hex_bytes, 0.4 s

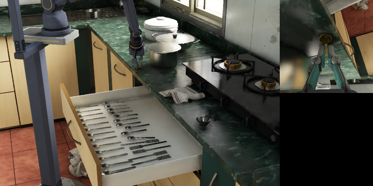R -21 657 1839, 4 88 47, -100 0 10, 5. Camera 837, -1 41 91, 100 2 0

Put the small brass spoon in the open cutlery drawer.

7BB84669A800800800FFF
